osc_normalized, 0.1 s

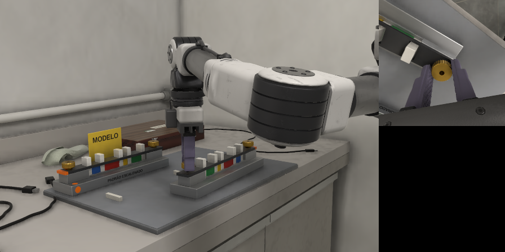R 591 222 81, 1 0 -100, -81 59 0, 27. Camera -52 834 317, 71 -68 -18, -69 -72 -2

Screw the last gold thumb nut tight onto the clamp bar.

[0.000, 0.000, 0.000, 0.010, 0.003, -0.335, 0.67]
